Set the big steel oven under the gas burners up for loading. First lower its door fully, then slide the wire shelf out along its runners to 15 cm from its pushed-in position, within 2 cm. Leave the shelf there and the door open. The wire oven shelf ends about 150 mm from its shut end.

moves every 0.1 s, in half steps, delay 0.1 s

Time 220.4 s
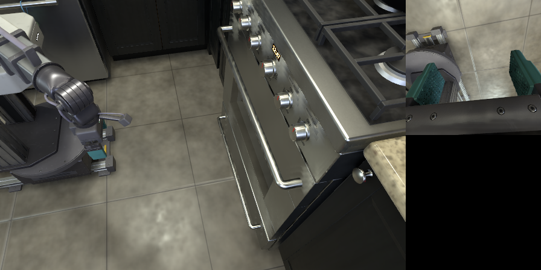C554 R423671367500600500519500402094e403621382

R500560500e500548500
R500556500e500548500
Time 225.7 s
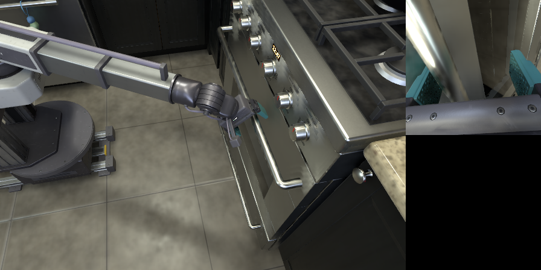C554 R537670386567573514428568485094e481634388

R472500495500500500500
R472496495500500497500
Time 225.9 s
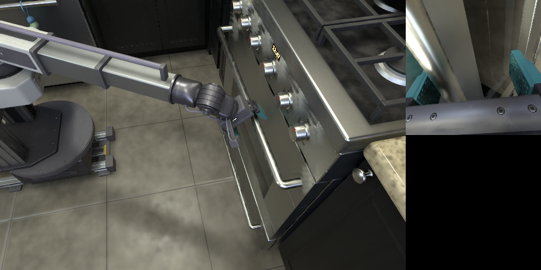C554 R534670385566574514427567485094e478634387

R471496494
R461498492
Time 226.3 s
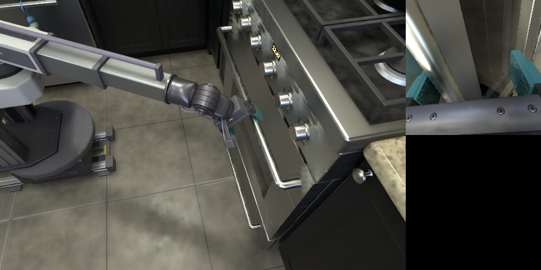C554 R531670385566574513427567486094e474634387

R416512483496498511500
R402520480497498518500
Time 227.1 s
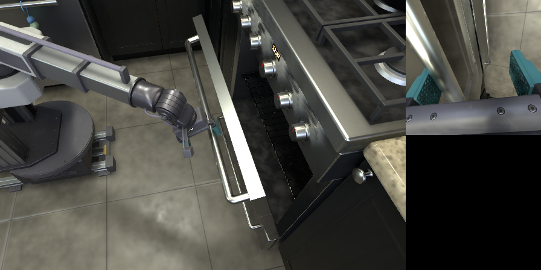C554 R495679377538592508409538482094e454634384

R471506491497500508500
R490492495502500487500
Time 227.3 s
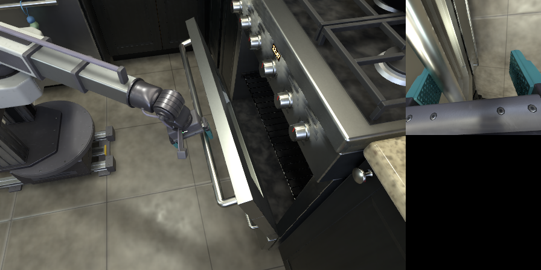C554 R491681377530595507407531481094e453634384

R496480490505500472500
R495470483508500464500
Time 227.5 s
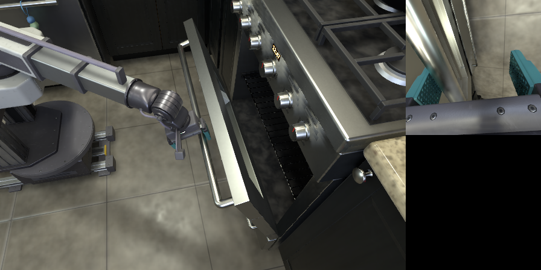C554 R491680376536593507409537482094e449634383

R492466467507500459500
R489462448508500458500
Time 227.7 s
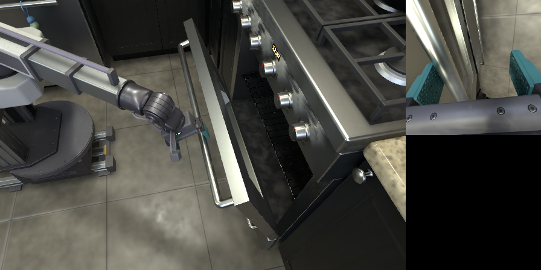C554 R490676373551585510416552483094e443634380

R490458431508500458500
R495454422508500458500
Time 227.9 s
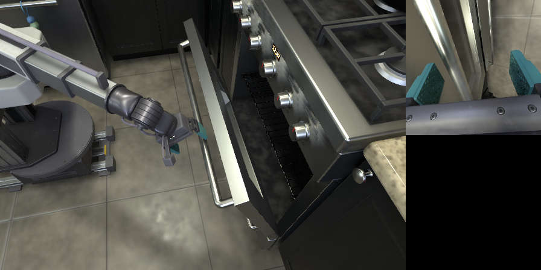C554 R489673368560579512422561484094e437634374

R506450422507500459500
R517448429507500459500
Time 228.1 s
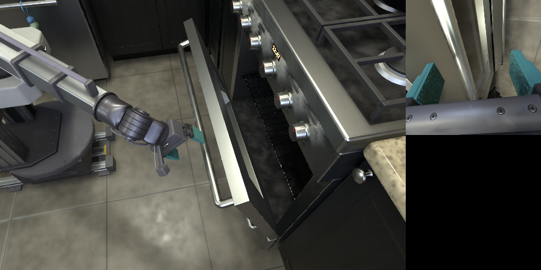C554 R489667359572567515434574487094e433634366

R531444438508500458500
R540440449508500458500
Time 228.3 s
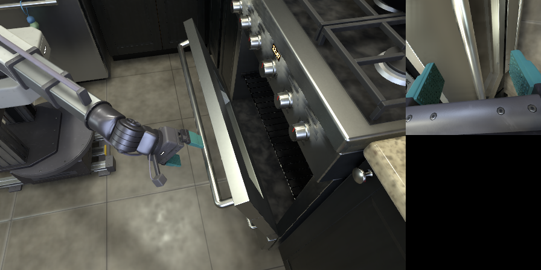C554 R491663354579559516442581488094e432634360

R543438454508500458500
R542436457508500458500
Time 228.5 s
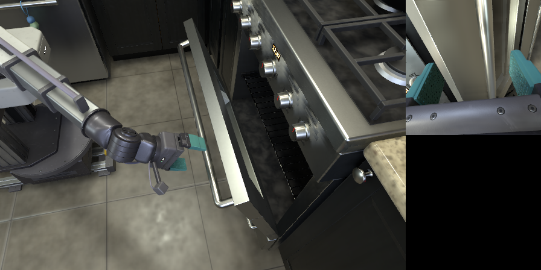C554 R496656348588544518457590491094e434634355

R538434461508500458500
R535432464508500458500
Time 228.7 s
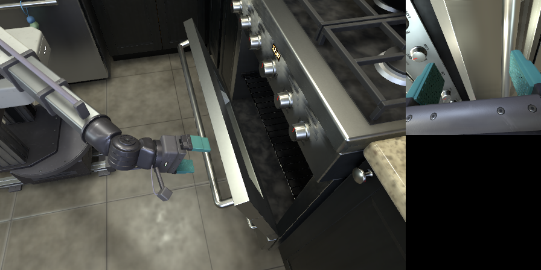C554 R499649344593531519469595494094e435634351

R530430468508500458500
R529430472508500458500
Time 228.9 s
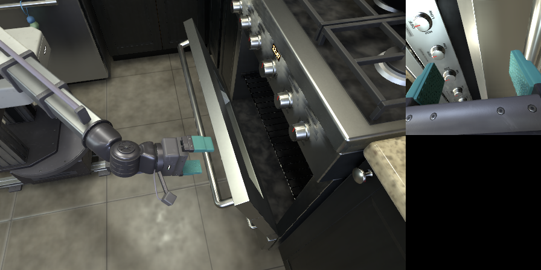C554 R502644341596521519479598496094e437634347

R524436482508500464500
R518446487506500468500
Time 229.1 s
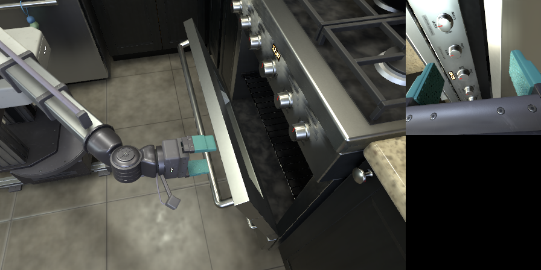C554 R505636338598505520495600499094e438634345

R512466495504500480500
hold
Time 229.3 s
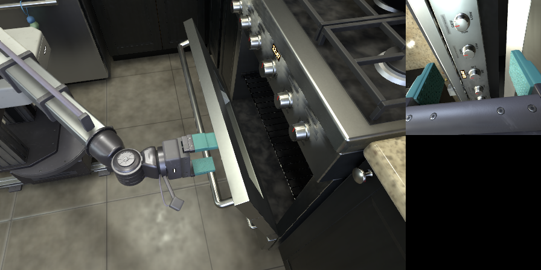C554 R506633337598498520502600500094e439634344

hold
hold
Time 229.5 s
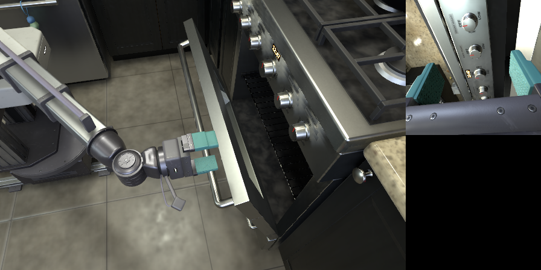C554 R506632337598496520504600501094e439634344

R524496506500500497500
R549492510500500494500
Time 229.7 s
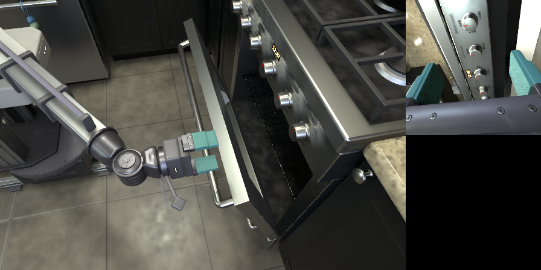C554 R506632337598496520504600501094e441634344

R574492515
R583494515502500496500
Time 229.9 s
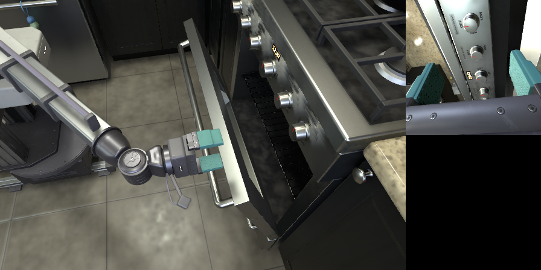C554 R512631339598494520506600501094e447634345

R581498516
R569502514500500500500
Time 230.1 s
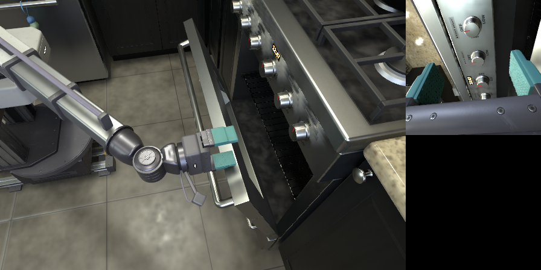C554 R523631341598493520507600502094e455634346

R553508512498500504500
R535516506498500510500
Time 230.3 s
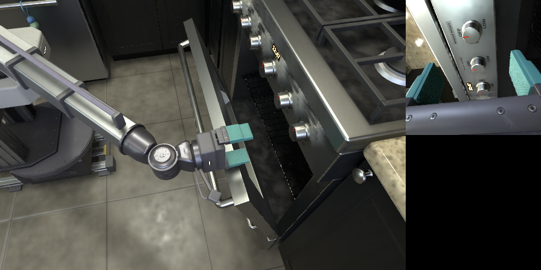C554 R527631342598494520506600501094e461634347

R510522502498500513500
R486526499498500515500
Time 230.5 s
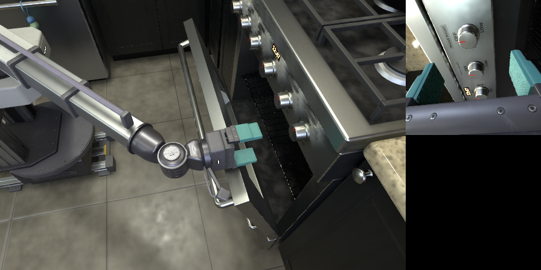C554 R530633342598499520501600500094e462634347

R459530493496500517500
R438536488496500520500
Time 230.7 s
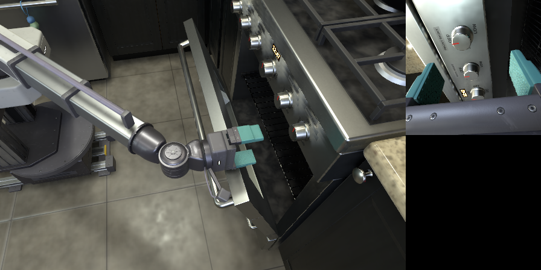C554 R528635342598502520498600500092e460634347

R419552484495500528500
R408564480494500535500
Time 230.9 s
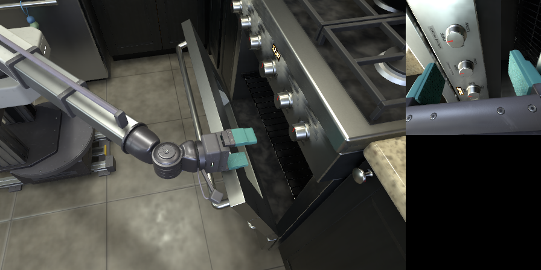C554 R522638341598509520491600498092e453634346

R413568480492500539500
R422570481492500539500
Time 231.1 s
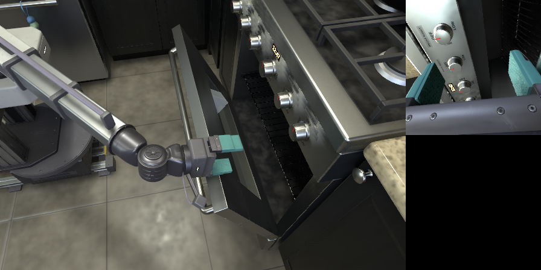C554 R511646339595525519475597495093e446634345

R436568485490500540500
R446566487492500542500
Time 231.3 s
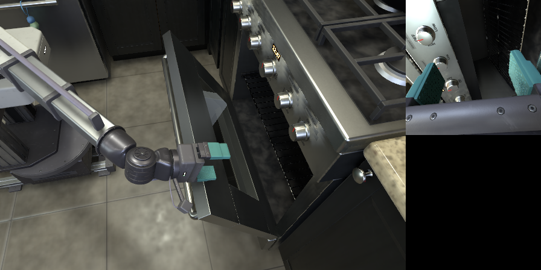C554 R506651338592535519466594493093e441634345

R455562489492498542500
R461560489492498542500
